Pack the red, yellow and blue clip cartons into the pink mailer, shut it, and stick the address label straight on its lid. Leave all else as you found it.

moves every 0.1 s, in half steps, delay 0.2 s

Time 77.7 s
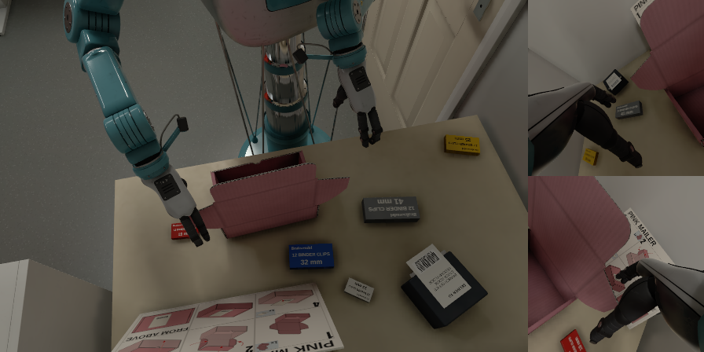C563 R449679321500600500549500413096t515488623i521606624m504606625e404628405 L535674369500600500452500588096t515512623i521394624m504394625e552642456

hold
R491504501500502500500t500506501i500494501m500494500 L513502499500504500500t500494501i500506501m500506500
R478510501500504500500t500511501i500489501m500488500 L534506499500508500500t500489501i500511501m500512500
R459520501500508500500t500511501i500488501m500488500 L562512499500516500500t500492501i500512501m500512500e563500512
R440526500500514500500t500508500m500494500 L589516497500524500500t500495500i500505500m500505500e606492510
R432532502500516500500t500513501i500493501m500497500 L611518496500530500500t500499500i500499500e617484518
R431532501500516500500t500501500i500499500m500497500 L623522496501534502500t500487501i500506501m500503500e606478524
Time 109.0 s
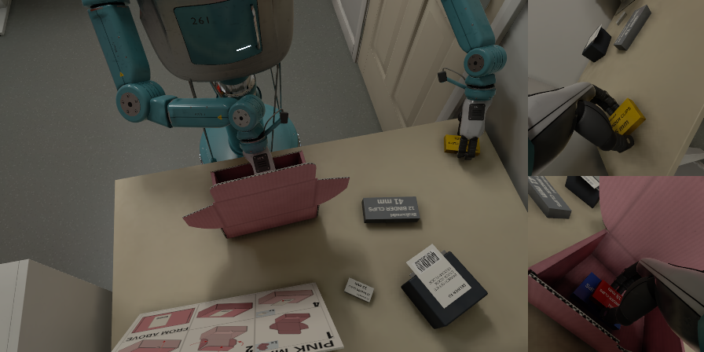C563 R487720352500600500522500403038t515519624i521572625m504572626e411680396 L616726384516599497517500599050t516485624i521421626m504421625e589650469

Rt500493500i500508500m500508500 Lt500493499i500505499m500502499
Rt500496500 Lt501486497i499510498m500505498
Lt501482497i499511498m500506499
Lt501481496i499513497m500508498
hold
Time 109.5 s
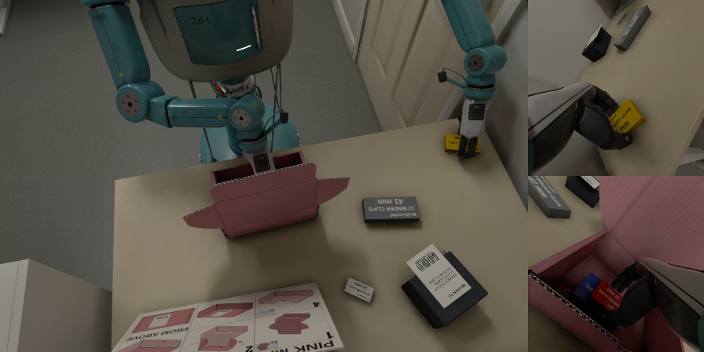C563 R487720352500600500522500403052t515513624i521580625m504581626e411680396 L616726384516599497517500599044t515483624i521425625m504424625e589650469

Li500513498
hold
hold
R500480500 L500480500
R500458500 L497462499503500501500
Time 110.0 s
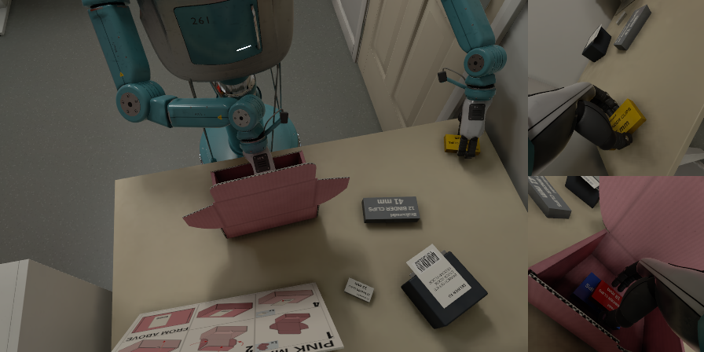C563 R487720352500600500522500403053t515513624i521581625m504581626e411680396 L616726384516599497517500599043t515483624i521425626m504425625e589650469

R499432498 L485452495504502502500
R494416497502502499500t500504500i500497500m500497500 L465454488506504503500
R472410488502504496500t500509500i500492500m500491500 L434458478512508505500
R444416479502508492500t500502500i500498500m500498500e460478475 L407466471517512506500
R420424470501510490500t500506499i500497499m500498499e429468465 L390470467518512508500
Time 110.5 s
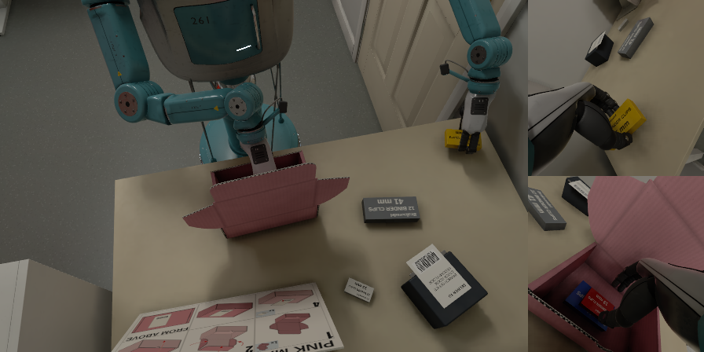C563 R486707352500600500522500402052t515514624i521580625m504581626e412677393 L612717383514599500519498598043t515483624i521425626m504425625e591644469

R410426464502512487500t500501500i500497500m500497500e409450458 L385470465516508507500
R405428465504512486500t500503500i500495500m500495500e407454468 L384472468510502506500
R405426465503512485500t500503500m500495500e418468485 L384474468506498503500
R405428465503512485500t500504500i500496500m500496500e428476496 L383478471503492501500
R406430462504514486500t500502500i500498500m500499500e434476499 L383478471497486499500
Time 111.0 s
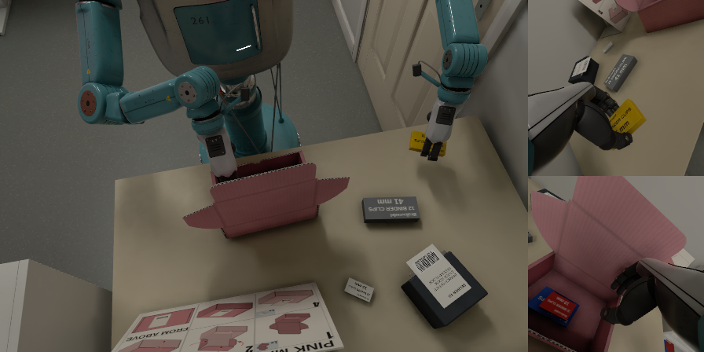C563 R464684343512599501512500401037t515521624i521572625m504573625e389666385 L581708374509599513526485595043t515483624i521425626m504425625e588651460

R414440455502514487500t501509499i500494499m500497499e444476500 L382480472495484499500
R426456448498516492500t500499500i500499500m500499500 L382482472494482497500
R450486434494518497500t500506499i500496499m500497499 L382482472494482497500
R476512426490518499500t499497501i500502501m500501501 L382482472494482497500
R491524436491514501500 L383482473495482496500
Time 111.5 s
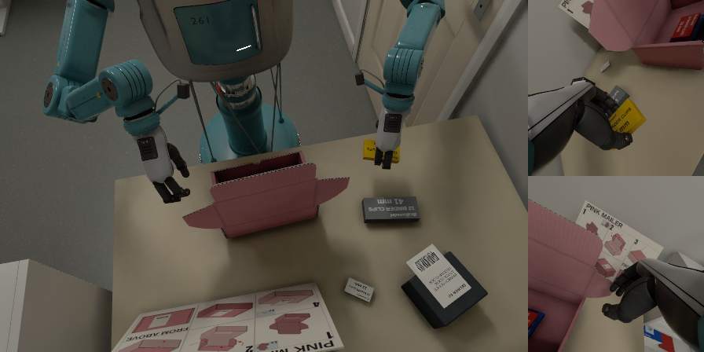C563 R443669331523597499498499400027t516526624i521567625m504569625e376661385 L550703366510599511513488598043t515483624i521425626m504425625e581663447

R497520455492510502500t500497501 L383480473495482496500e428536412
R499512478495506503500t500499500i500501500 L380480473494482497500e421528412
L380480473493482495500
L382482472494484494500
R500500500 L383480473495484496500
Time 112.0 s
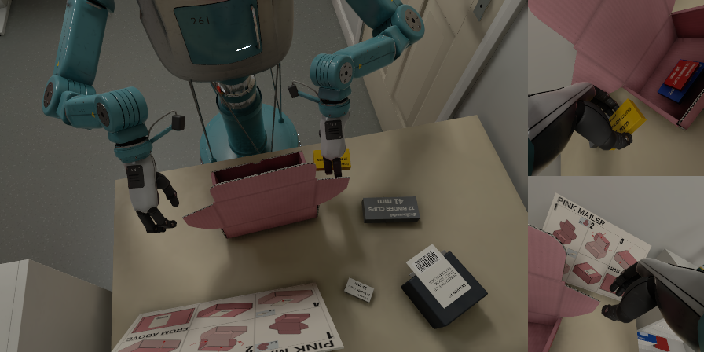C563 R440673319521597491489494401030t515524625i521569626m504570626e378661384 L519698359512599508495493600043t515483624i521425626m504425625e561672424

L391482476494484497500
L404484477494486497500
L426490485496490498500e437480460
L450492490497492499500e466472469
L476496495497496499500e485482483
